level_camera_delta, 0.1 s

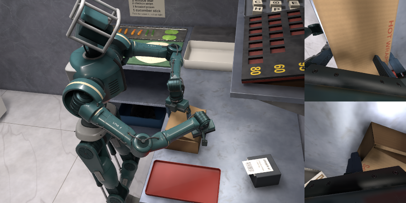R 179 1184 1191, 11 90 43, -96 21 -19, 0. L 67 1142 1280, 9 100 -3, 80 -9 -60, 109. Base. Camera 2128, -4 62 78, 100 6 0

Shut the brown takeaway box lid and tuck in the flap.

R500501500500500500500 L487505504502500505499 B500500500
